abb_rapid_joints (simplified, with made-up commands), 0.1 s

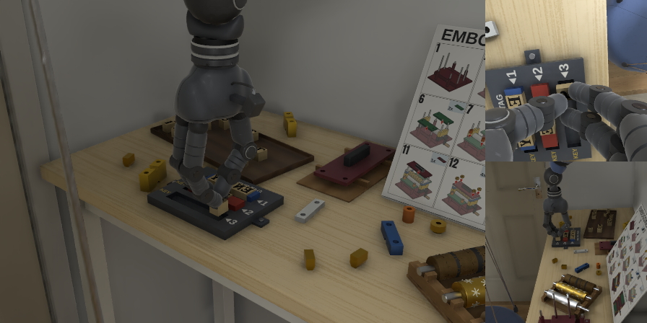R joints 73 34 -118 117 -60 -28 23, 491 -124 57, -1 3 -100, -82 56 3, 0, tips 0 -10 175, 15 12 179, -15 4 176. Torso joints 895. Base. Camera -155 -378 423, 86 28 -43, 31 -95 -2
MoveAbsJ [73.2,33.9,-118.0,117.2,-59.7,-28.3,22.9], v10, fine, tool0;
g_MoveTo 0.0;
Set_thumb [0.0,-10.0,175.5];
Set_index [15.2,11.7,178.5];
Set_middle [-15.2,4.2,175.6];
Set_torso [895.2];
Set_base [0.0,0.0,0.0];

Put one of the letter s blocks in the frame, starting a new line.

MoveAbsJ [72.8,33.8,-118.0,117.0,-59.4,-28.5,23.1], v30, fine, tool0;
Set_thumb [0.0,-1.9,171.8];
Set_index [15.2,2.1,174.4];
Set_middle [-15.2,2.4,174.8];
